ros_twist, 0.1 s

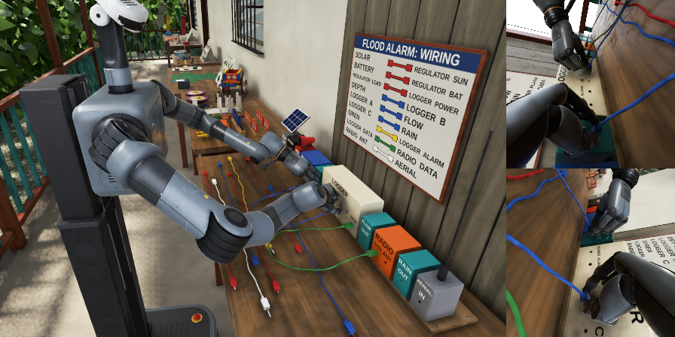R 666 -18 880, 67 6 -74, 12 97 19, 0, tips 13 35 123, 25 58 125, 6 45 64, -14 43 57. L 637 173 881, 66 7 -74, -31 93 -19, 1, tips 14 -33 123, 24 -57 125, 6 -45 64, -14 -43 57. Base. Camera 289 -891 1499, 10 89 -45, 99 -12 -1

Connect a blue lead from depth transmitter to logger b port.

right_twist: {linear: {x: -0.017, y: -0.004, z: 0.011}, angular: {x: 0.00, y: 0.00, z: 0.00}}
right_gripper: {position: 0.000}
right_thumb: {thumb_x: -0.010, thumb_y: -0.021, thumb_z: 0.000}
right_index: {index_x: 0.000, index_y: 0.033, index_z: 0.001}
right_middle: {middle_x: 0.000, middle_y: 0.000, middle_z: 0.000}
right_ring: {ring_x: 0.000, ring_y: 0.000, ring_z: 0.000}
left_twist: {linear: {x: -0.019, y: -0.004, z: 0.003}, angular: {x: 0.00, y: 0.00, z: 0.00}}
left_gripper: {position: 0.000}
left_thumb: {thumb_x: -0.002, thumb_y: 0.021, thumb_z: 0.000}
left_index: {index_x: 0.000, index_y: -0.032, index_z: 0.001}
left_middle: {middle_x: 0.000, middle_y: 0.000, middle_z: 0.000}
left_ring: {ring_x: 0.000, ring_y: 0.000, ring_z: 0.000}
cmd_vel: {linear: {x: 0.003, y: 0.000}, angular: {z: 0.00}}
